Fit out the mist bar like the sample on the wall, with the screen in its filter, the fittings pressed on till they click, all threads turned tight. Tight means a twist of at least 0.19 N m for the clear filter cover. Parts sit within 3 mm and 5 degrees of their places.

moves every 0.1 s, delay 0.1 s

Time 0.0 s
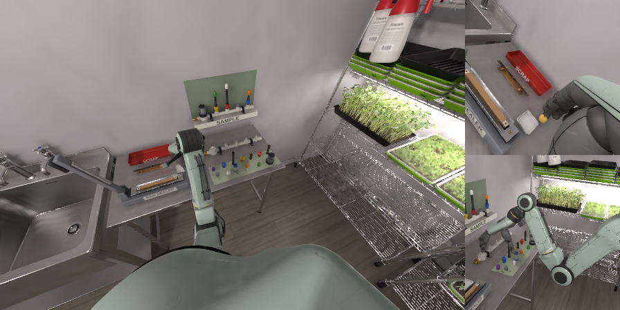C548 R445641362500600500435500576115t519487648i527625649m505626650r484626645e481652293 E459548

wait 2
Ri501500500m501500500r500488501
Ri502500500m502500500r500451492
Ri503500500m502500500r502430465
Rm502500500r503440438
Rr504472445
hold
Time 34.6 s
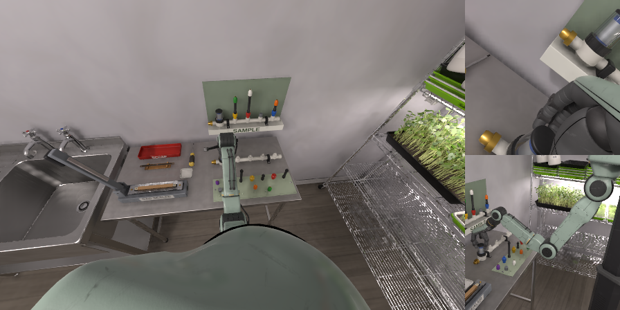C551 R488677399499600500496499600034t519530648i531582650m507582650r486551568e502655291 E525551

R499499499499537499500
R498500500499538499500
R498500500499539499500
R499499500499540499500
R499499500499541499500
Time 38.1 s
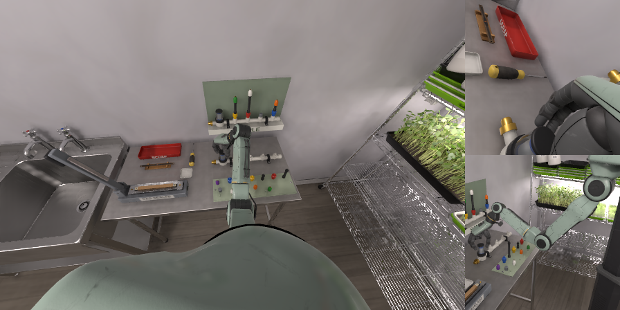C551 R488677399501600501420500561051t519521649i530591650m508591650r486548580e510648302 E525551

R501500500499460501500
R501500500499462500500
R500499500499464500500
R499498500499468500500
R500499500499470500500
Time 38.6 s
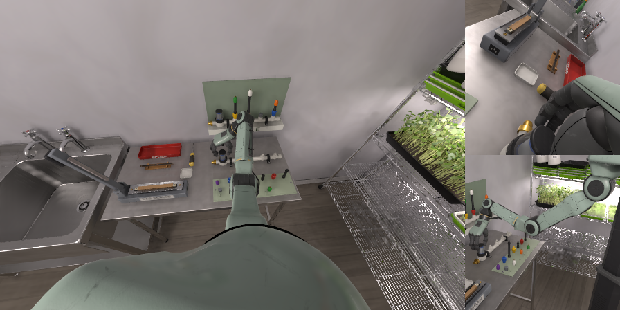C551 R488677400500600500400500493051t519521649i530591650m508591650r486548580e513632320 E525551

R500499500500474500500
R500499500500485500500
hold
hold
Ri500499500
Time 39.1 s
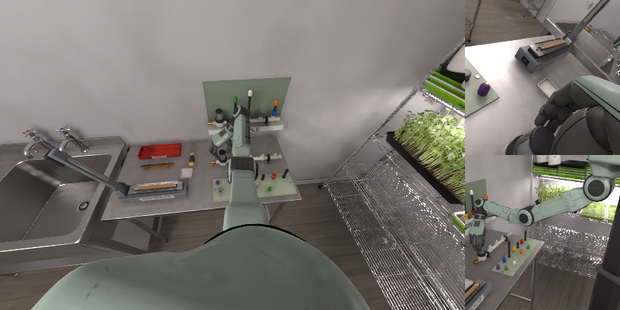C551 R488677400500600500407500463051t519521649i530591650m508591650r486548580e511619330 E525551

R500500500500501500500t500504500i500495500m500496500
R500501500500502500500t500507500i500492500m500493500
R500501500500503500500t500510500m500490500
R500500500500504500500t500509500i500494500m500495500
R500500500500506500500t500498500i500494500m500495500
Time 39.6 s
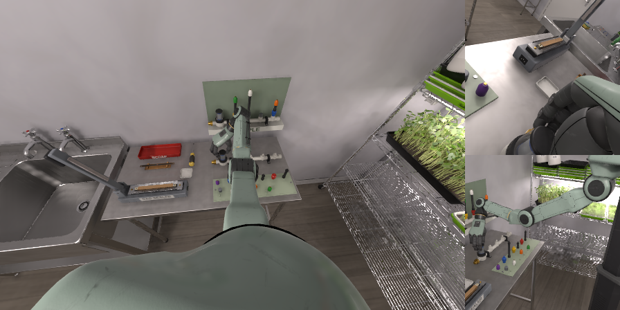C551 R488677400500600500406500466038t519527649i531584650m509584650r486548580e511620329 E525551

R500500499500510500500t501508498i500495498m499496498r500500499
R500501500500519500500t502518495i499491497m499492497r500500496
R501501500500528500500t504528493i498489497m499489496
R501500500500532500500t503526493i498489497r500500496
R500500499500535500500i498487497m500488496r500500497
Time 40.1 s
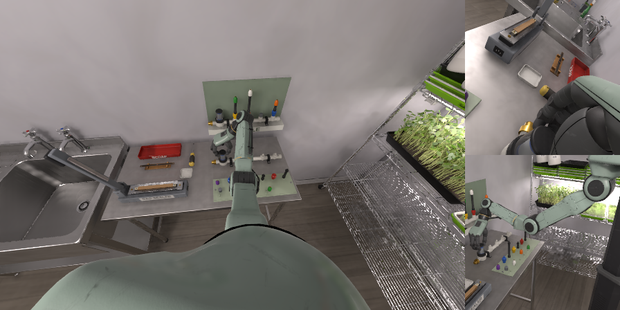C551 R488678400500600500400500507035t519529648i531582650m508583649r486548576e513634318 E525551

R499500499501538500500r500500497
R499500499501540500500r500501497
R500500499500540500500t504525493r500501497
R500500499500540500500
R499500499500538500500r500501497
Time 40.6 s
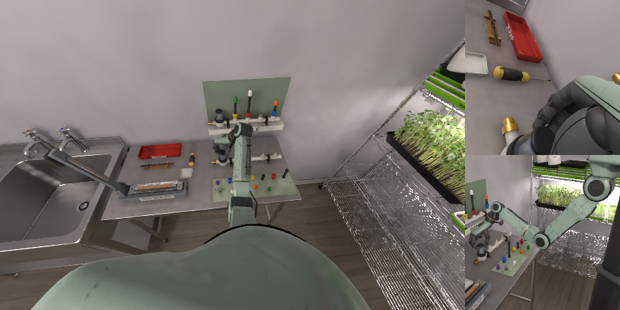C551 R488678399500600500432500573034t518529648i531582650m508583649r486549571e509649300 E525551

R499500499500537499500
R499500499500537499500
R499500499500536499500t505525494r500501498
R499499499500535499500
R499499499500536499500
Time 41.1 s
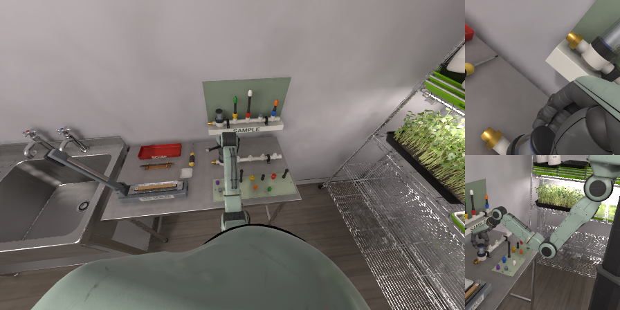C551 R488678399499600500487500599034t518529648i531582650m508583650r486551568e504654292 E525551

R499500500500537499500
R498500500500537499500
R498499500499538499500
R498500500499539499500
R498500500499540499500
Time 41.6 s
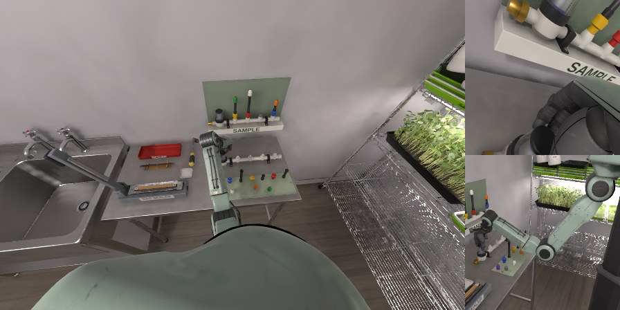C551 R488678399499600500555500583034t518529649i531582650m508583650r486551567e496653293 E525551

R498499500499541499500
R498499500499541499500
R498499500499541499500
R498499500499536500500
R499499500499521500500
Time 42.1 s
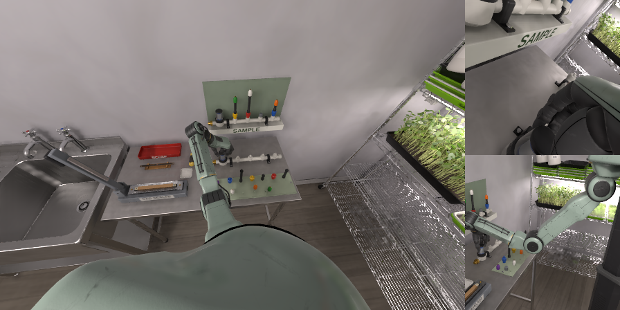C551 R488678399500600501598500522034t518529649i531582650m508583650r486551567e486642307 E525551

R499499500499507499500
Rt506524493i498486496r500501500
R499499500499500500500
Rt504517496i498490498m500491497
Rt500505499i499497499m500497499r500499500
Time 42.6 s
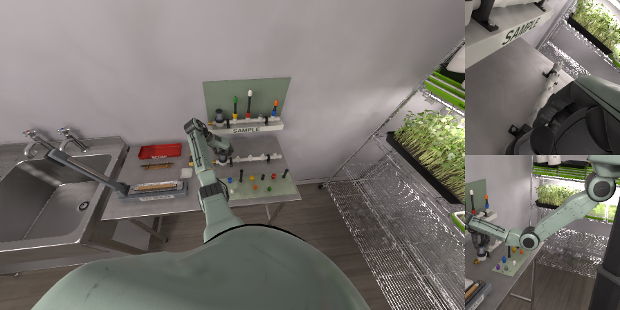C551 R488678399500600500600500510034t519529649i531582650m508583650r486552567e484637312 E525551

Rt499500500i500501500m500501500
Rt499499500
hold
R499499500500498500500t500499500i500501500m500501500
R499499500500492500500t500497500i500503500m500503500
R500500500500479500500t500493500i500507500m500507500r500499504
R500500499500467500500m500508500r500498507
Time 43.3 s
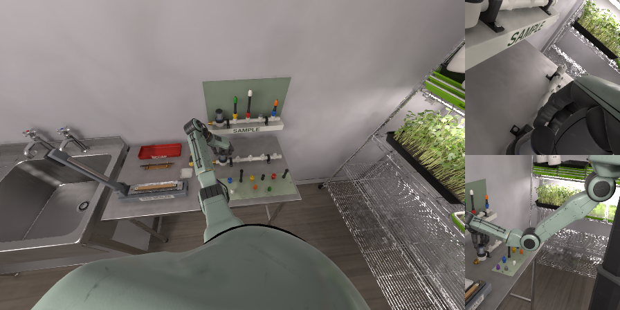C551 R487677400500600500598500519042t519526649i531587650m508588650r486551567e484638311 E525551

R501500498500461500500t501496500m500504500r500498509
R502500499500459500500m500499500r500499507
R501501499500459500500i499500500r500500505
R500501500500461500500r500500503
R501500500500462501500
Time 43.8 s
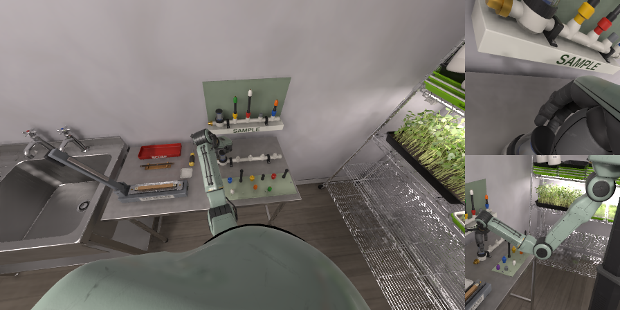C551 R487678399501600500559500581052t519521649i531592650m508591650r486549578e492651296 E525551

R501500500500462501500r500500501
R501500500501463501500
R501501500501464501500
R501500500500464501500
R501500500499463501500
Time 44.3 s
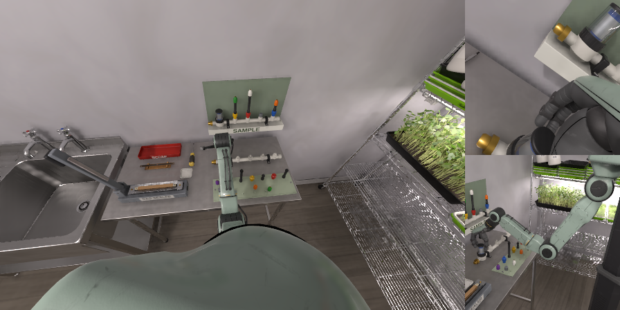C551 R487678399501600500486500599052t519521649i530592650m508591650r486549579e503655292 E525551

R501500500500463501500
R501500500500463501500
R501500500499462501500
R501500501499461500500
R501500501499460500500
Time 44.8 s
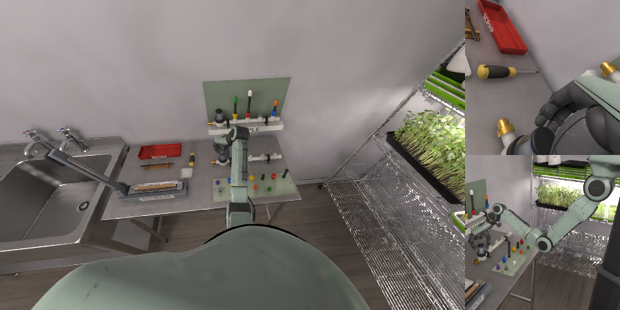C551 R488678399501600500429500571052t519521649i530592650m508591650r486549579e509650299 E525551

R500500501499460501500
R500500500499461501500
R500499500499461501500
R500499500499464500500
R500499500500469500500
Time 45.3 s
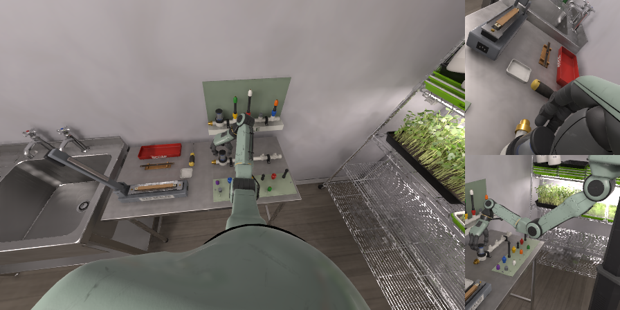C551 R488678400500600500400500503052t519521649i530592650m508591650r486549579e513635317 E525551

R500499500500472500500
R500499500500475500500
R500499500499485500500
hold
hold
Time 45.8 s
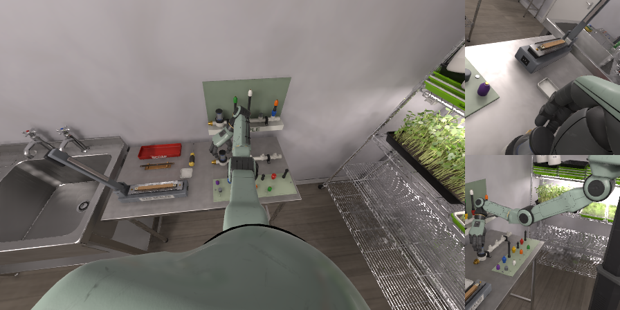C551 R488678400500600500407500463052t519521649i530592650m508591650r486549579e511618330 E525551

Ri500498500m500499500
R500500500501501500500t500504500i500495500m500496500
R500501500501503500500t500508500i500492500m500492500
R500501500500503500500t500510500m500490500
R501500500500504500500t500510500i500493500m500494500
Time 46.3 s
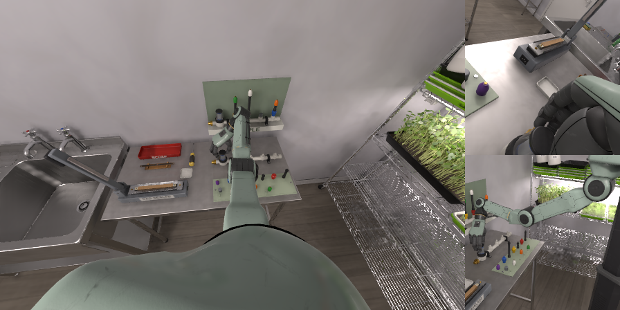C551 R488678400500600500406500466039t519526649i530585650m508584650r486549579e511620329 E525551

R500500500500506500500t500500499i500498500m500499500
R500500500500509500500t501508498i500494498m500496498r500500499
R500500500500518500500t502518495i499490497m500491496r500500496
R501500500500527500500t503526493i499487496m500488495
R501500499500531500500r500500496
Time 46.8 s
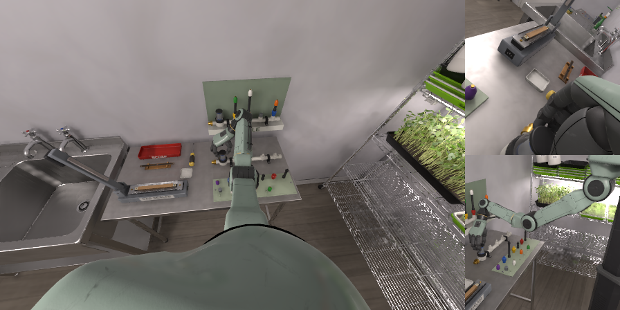C551 R488678400500600500400500493035t519528648i531582650m508582649r486549576e513630322 E525551

R500500499500535500500t504525494i498486497m499488496r500500497
R500499499500538500500r500500497
R500499499501540500500r500501497
R499500499501540500500
R499500498500539500500t504525493i498486496r500501497
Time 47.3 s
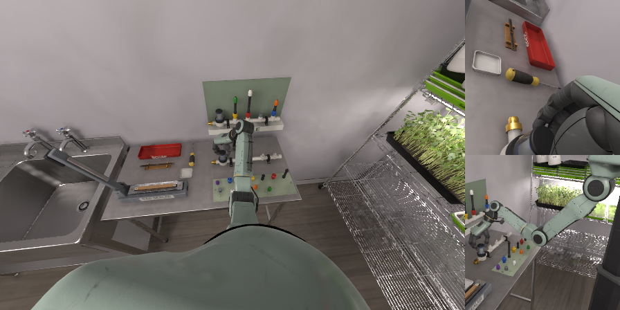C551 R488678400500600500416500554034t519529648i531582650m508582650r486549572e512644307 E525551

R499500499500538500500
R499500499500538499500r500501497
R499499499500537499500
R498499499501536499500
R498499499501536499500t505525493r500501499
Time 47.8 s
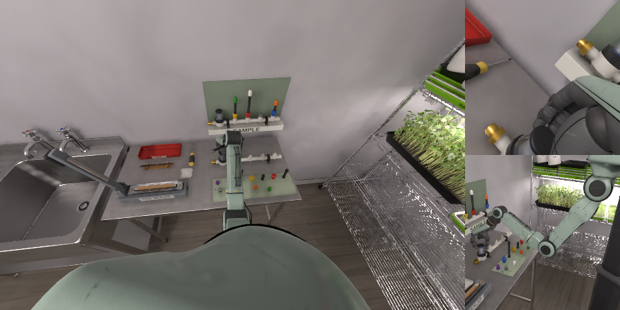C551 R488678399500600500473500596034t518529648i531582650m507581650r486551568e506653293 E525551

R498499499500536499500
R498499499500535499500
R498499500500535499500
R498499500500537500500
R498499500499538499500
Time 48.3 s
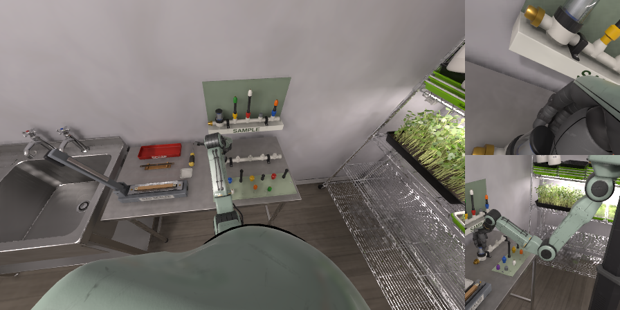C551 R488678399499600501546500589034t519529648i531583650m507582650r486551568e496653292 E525551

R497499500499539499500
R497499500499541499500
R497499501499542499500
R497499501499541499500
R498499501499538499500
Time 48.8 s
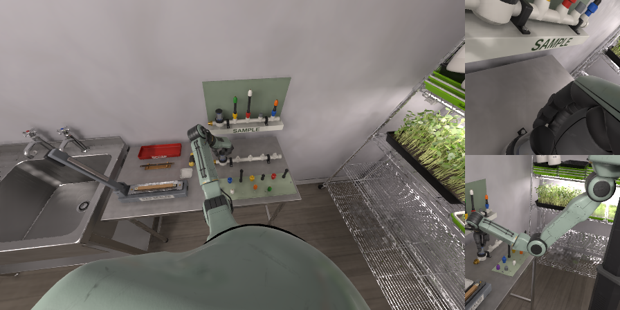C551 R488678400500600501595500532034t519529648i531583650m507582650r486551568e486642306 E525551

R498498501499525500500
hold
hold
R498498501500500500500
hold
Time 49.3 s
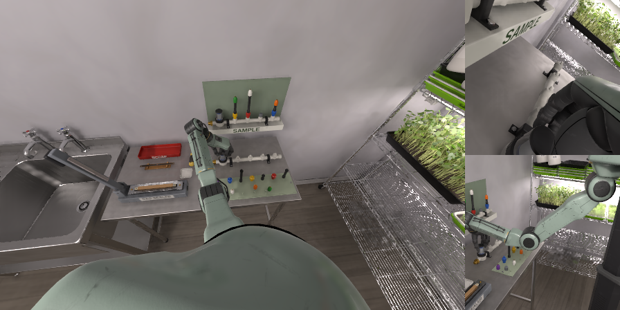C551 R488678400500600501600500510034t519529648i531583650m507582650r486551568e484637312 E525551

hold
Rt505520495i498488497m500490497
R498498501499500500500t502508499i499495499m500496499
Rt500499500i500501500m500501500
R498499501500499500500
R498499501500497500500t500499500
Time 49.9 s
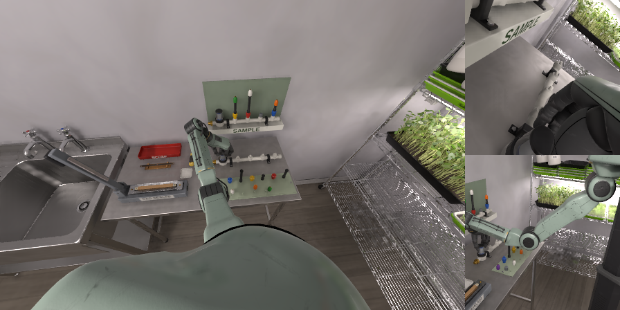C551 R488678399500600500600500509036t519528649i530584650m507583650r486551568e484637312 E525551

R499499500500493500500t500499500i500500499m500500499
R499499500499480500500t500497500i500502500m500502500
R499500500499467500500t500494500i500506500m500506500r500499503
R500500499500461500500t501494500i500506500m501508500r500499506
R501500499501459500500t501496500m501507499r500499506
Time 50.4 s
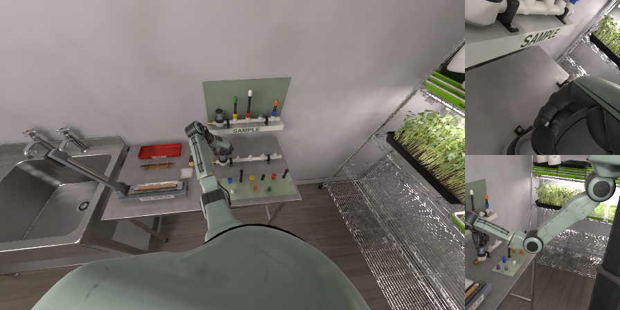C551 R487678400500600500590500544046t518523649i531589650m507588650r486551569e489646302 E525551

R501500499500459500500i500501500m501502500r500499507
R500501500500461500500r500499506
R500501500500462500500m500498500r500498505
R501501500500462500500
R501500500500463501500
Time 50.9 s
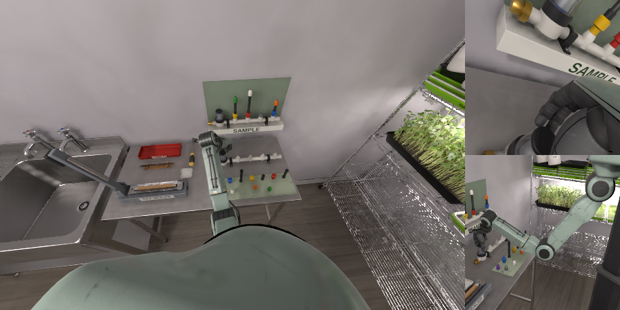C551 R487678399501600500542500591052t519521648i531591650m508592650r486549578e496653293 E525551

R501500500500463501500
R501500500500463501500
R501501500500464501500
R500501501500464501500
R500500501500463501500
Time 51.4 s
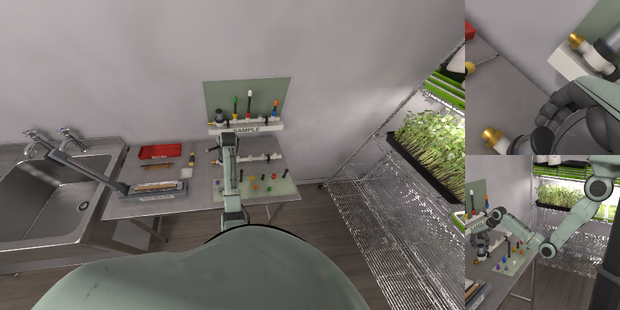C551 R488678399501600500473500596052t519521648i531591650m508591650r486548579e504654292 E525551

R501500500499462501500
R501500500499461500500
R501500501499460500500
R500500501499459501500
R501500501499461501500
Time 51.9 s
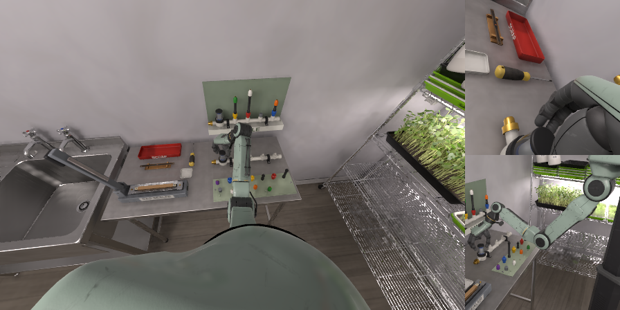C551 R488678400501600501416500554052t519521648i531591650m508591650r486548579e511646305 E525551

R500500500499463500500
R500499500499465500500
R500499500499468500500
R500499500499471500500
R499499500500474500500
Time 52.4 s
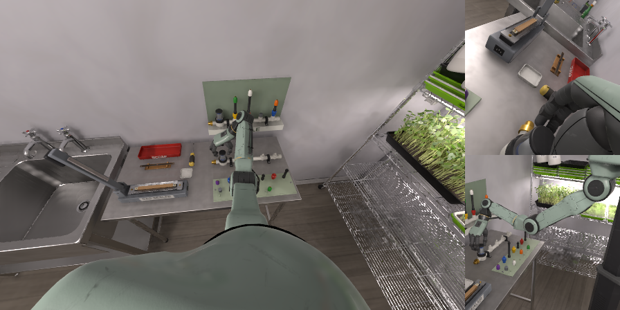C551 R488678400500600500401500488052t519521648i531591650m508591650r486548579e512628323 E525551

R500499500500483500500
hold
hold
hold
R500500500500501500500t500503500i500496500m500497500
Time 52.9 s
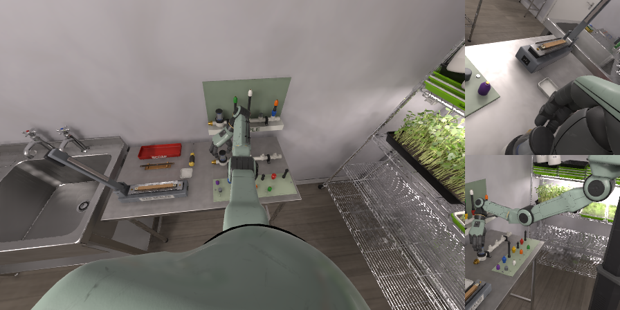C551 R488678400500600500407500463052t519521648i531591650m508591650r486548579e511619330 E525551

R500501500500502500500t500506500i500493500m500494500
R500501500500503500500t500510500i500490500m500491500
R500500500500504500500t500510500i500494500m500490500
R500500500500506500500t500499500i500494500m500495500
R500500500500510500500t501503499i500496499m500499499
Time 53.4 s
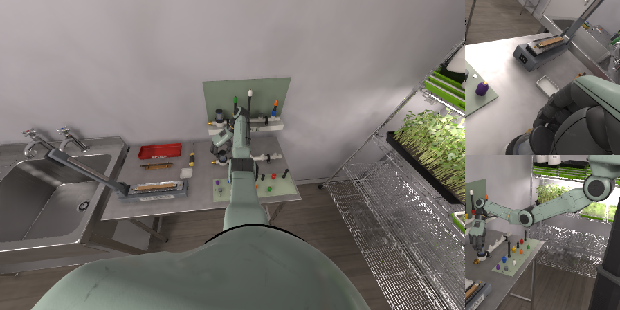C551 R488678400500600500406500467037t519527649i531583650m508583650r486548579e511620329 E525551

R500500500500518500500t502513497i499492498m500495498r500501498
R501500500500526500500t503524494i498489497m499491497r500500496
R501500499500530500500t503526493i498488496m499490496
R500500499501534500500t503526493i498486496m500489496r500500497
R500500499501537500500r500500497
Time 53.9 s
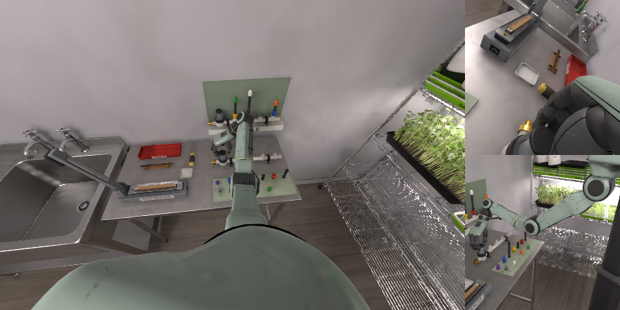C551 R488678400500600500400500504034t519529648i531582650m508582649r486548576e513633319 E525551

R500500499500539500500r500500497
R499500499500539500500r500501497
R499500499500539500500r500501497
R499500499500539500500
R499500499500538500500t506525493r500501497
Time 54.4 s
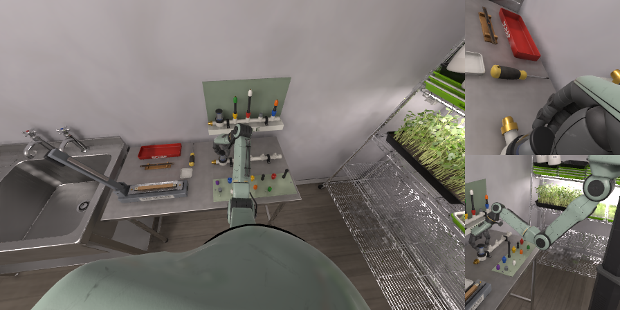C551 R488678400500600500429500570034t518529648i531581650m508582649r486549572e510649301 E525551

R499500499500537499500
R498500499500536499500
R498499499500536499500r500502498
R498499499500536499500
R498499500500536499500
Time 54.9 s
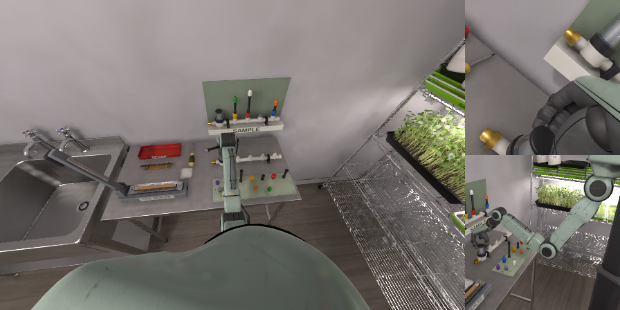C551 R488678399500600500498500600034t519529648i531582650m508582649r486551568e501655290 E525551

R498499500500537499500
R497499500500537499500
R497499500500537499500
R497499500499539500500
R498499501499541500500
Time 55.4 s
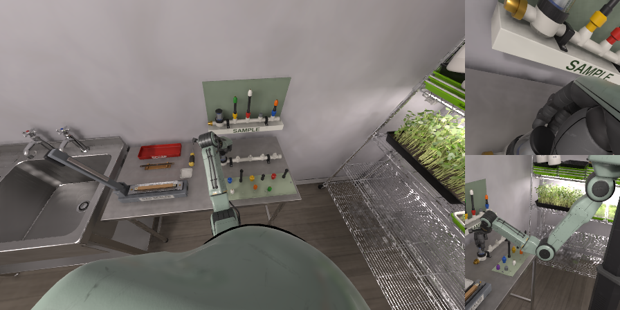C551 R488678399499600501563500577034t517529648i532582650m509582649r486552567e492651296 E525551

R498499501499541499500t509524494i497485496m499487496
R498499500499542499500
R498499500499536499500t513525494
R499499498498520499500t518524494i497487497
Rt522525494m498485495
